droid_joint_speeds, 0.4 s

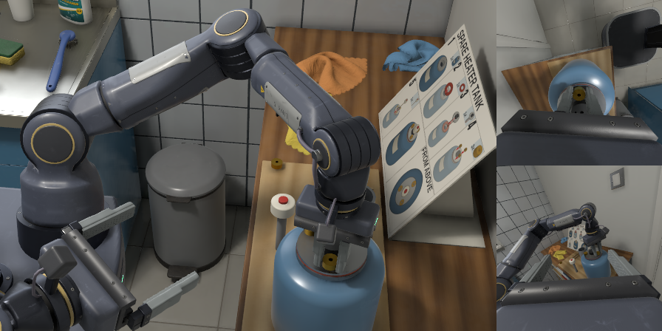R joints 5 -34 -12 143 67 56 81, 299 -138 1173, 63 77 -14, 74 -64 -21, 110. L joints 9 62 66 76 113 -93 -49, 521 32 984, 0 -1 -100, -95 30 0, 24. Torso joints 504. Base. Camera 448 -664 1773, -6 75 -66, 100 10 2

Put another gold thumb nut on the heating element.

[0.00, 0.00, 0.00, 0.00, 0.00, 0.00, 0.00, 0.00, 0.06, 0.08, 0.16, 0.03, -0.12, -0.10, -1.26, 0.65, 0.001, 0.000, 0.000, 0.000]
